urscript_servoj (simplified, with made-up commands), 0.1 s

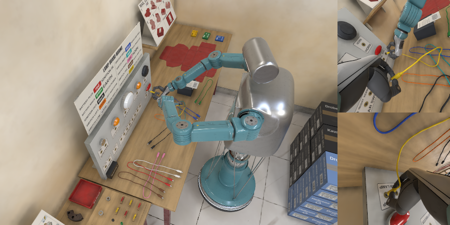R joints 71 27 -97 68 1 -15 -45, 691 -127 102, 100 1 -5, -4 71 -71, 1, tips 18 35 106, 19 57 108, 6 46 62. L joints 92 26 -104 87 75 -39 21, 547 40 144, 1 0 -100, -67 75 0, 0, tips 18 -36 106, 19 -56 107, 7 -45 63. Torso joints 358. Base. Camera 188 981 1329, 20 -61 -77, -95 -32 0
right: servoj([1.2341, 0.4725, -1.6951, 1.1918, 0.0123, -0.2648, -0.7924])
right: rq_move(252)
right: set_thumb([0.018, 0.035, 0.106])
right: set_index([0.019, 0.057, 0.108])
right: set_middle([0.006, 0.046, 0.062])
left: servoj([1.6027, 0.4603, -1.8128, 1.5210, 1.3020, -0.6778, 0.3628])
left: rq_move(255)
left: set_thumb([0.018, -0.036, 0.106])
left: set_index([0.019, -0.056, 0.107])
left: set_middle([0.007, -0.045, 0.063])
set_torso([0.358])
set_base([0.000, 0.000, 0.0000])

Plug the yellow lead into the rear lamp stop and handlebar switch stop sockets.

right: servoj([1.2400, 0.4588, -1.7014, 1.1638, 0.0207, -0.2496, -0.7927])
right: rq_move(255)
right: set_thumb([0.019, 0.044, 0.101])
right: set_index([0.020, 0.048, 0.102])
left: servoj([1.6027, 0.4605, -1.8127, 1.5207, 1.3028, -0.6775, 0.3620])
left: set_thumb([0.020, -0.049, 0.099])
left: set_index([0.022, -0.042, 0.098])
